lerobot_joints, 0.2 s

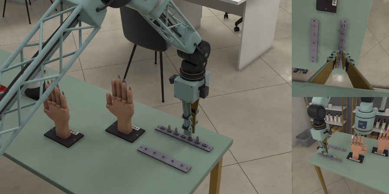R joints 10 51 88 0 42 -100, 890 -150 903, -1 1 -100, 100 0 -1, 13. Torso joints 166. Camera -165 -738 1869, 66 50 -56, 58 -81 -3
{"j1.pos": 10.0, "j2.pos": 51.1, "j3.pos": 87.9, "j4.pos": 0.4, "j5.pos": 41.7, "j6.pos": -100.1, "grip.pos": 7, "t1.pos": 165.5}

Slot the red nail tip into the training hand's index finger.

{"j1.pos": 9.9, "j2.pos": 51.3, "j3.pos": 88.6, "j4.pos": 0.1, "j5.pos": 40.1, "j6.pos": -99.8, "grip.pos": 7, "t1.pos": 165.6}
